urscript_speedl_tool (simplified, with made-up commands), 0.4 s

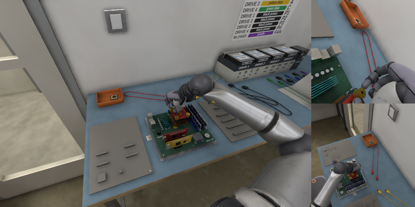R 68 416 422, 0 100 0, -58 0 81, 10, tips 14 23 91, 14 56 92, 6 36 62, -8 34 55. Base. Head -30 42. Camera 475, 0 67 74, 100 0 0

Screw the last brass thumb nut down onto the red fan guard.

speedl(in_tool([0.001, 0.000, 0.004, 0.00, 0.00, 0.00]), a=5)
rq_move(245)
set_thumb([0.002, 0.013, 0.001])
set_index([0.004, -0.015, 0.000])
set_middle([0.000, 0.000, 0.000])
set_ring([0.000, 0.000, 0.000])
set_base([0.000, 0.000, 0.000])
set_head([0.00, 0.00])
